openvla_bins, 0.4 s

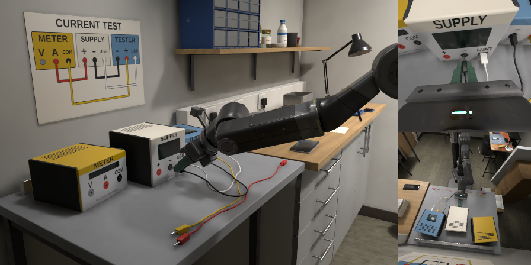R -52 95 957, -60 55 58, 58 -20 79, 11. Camera 369, -2 -97 -24

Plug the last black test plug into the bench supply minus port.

119 126 135 128 128 128 0
